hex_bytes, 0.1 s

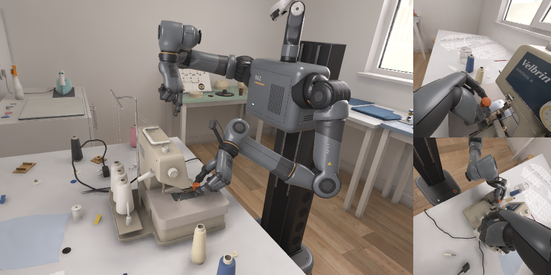R -132 244 908, -44 83 34, 54 55 -64, 0, tips 35 77 95, 30 110 121, 6 40 65, -13 38 60. L 4 447 686, -71 69 -14, -33 -15 93, 7, tips 18 -31 123, 25 -62 125, 6 -45 64, -14 -43 56. Base. Camera 1312, 2 38 92, 100 -6 0

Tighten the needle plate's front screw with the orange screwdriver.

800800800800800800FFF8008008008008008008008008008008008007F68038087DF80781EFFF800800800800800800800800800800800800800800800
